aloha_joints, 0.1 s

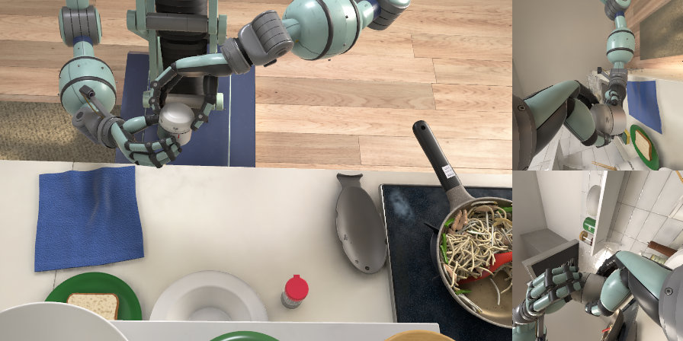R joints 28 0 -14 79 123 -42 -12, 612 35 231, -13 93 35, 95 1 32, 55, tips 16 13 124, 21 83 125, 5 83 125, -12 77 122. L joints 73 42 -61 105 92 -46 -81, 601 47 263, 76 -36 -54, 43 90 0, 56, tips 16 -11 124, 21 -83 125, 4 -81 125, -12 -77 122. Torso joints 413. Camera 1122 124 1112, -44 7 -90, 0 100 7
[1.267, 0.731, -1.068, 1.830, 1.614, -0.800, -1.416, 0.58, 0.016, -0.011, 0.124, 0.021, -0.083, 0.125, 0.004, -0.081, 0.125, -0.012, -0.077, 0.122, 0.483, -0.001, -0.247, 1.377, 2.148, -0.737, -0.217, 0.57, 0.016, 0.013, 0.124, 0.021, 0.083, 0.125, 0.005, 0.083, 0.125, -0.012, 0.077, 0.122, 0.413]

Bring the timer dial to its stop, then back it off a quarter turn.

[1.255, 0.653, -0.979, 1.664, 1.852, -1.049, -1.826, 0.43, 0.015, -0.025, 0.123, 0.021, -0.073, 0.125, 0.004, -0.078, 0.125, -0.012, -0.077, 0.122, 0.483, 0.001, -0.247, 1.378, 2.148, -0.738, -0.216, 0.42, 0.018, 0.048, 0.115, 0.020, 0.061, 0.122, 0.005, 0.071, 0.123, -0.012, 0.076, 0.122, 0.413]
